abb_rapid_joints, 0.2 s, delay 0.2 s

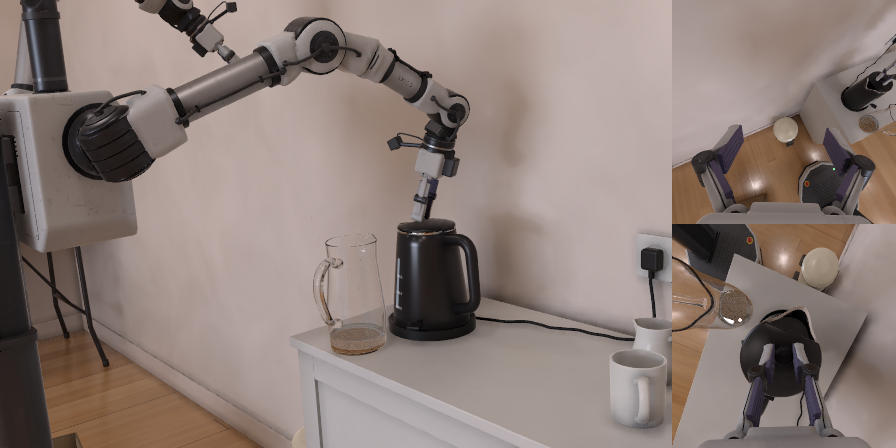R joints 117 13 57 8 -69 50, 666 -316 1043, -14 26 -96, 90 43 -1, 22. L joints 170 9 105 24 -29 132, 598 231 1352, 61 -29 -73, -44 -90 0, 96. Torso joints 742. Camera -403 -1496 1361, 57 79 -20, 80 -60 -7
T_ROB_R: MoveAbsJ [116.6,12.6,57.4,8.4,-69.3,50.3], vmax, fine, tool0;
T_ROB_R: g_MoveTo 22.3;
T_ROB_L: MoveAbsJ [170.3,8.5,104.8,24.2,-29.3,132.1], vmax, fine, tool0;
T_ROB_L: g_MoveTo 96.0;
Set_torso [741.9];

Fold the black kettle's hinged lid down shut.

T_ROB_R: MoveAbsJ [116.4,12.5,57.1,8.5,-69.5,50.3], vmax, fine, tool0;
T_ROB_R: g_MoveTo 14.6;
T_ROB_L: MoveAbsJ [170.2,8.6,104.8,24.2,-29.3,132.1], vmax, fine, tool0;
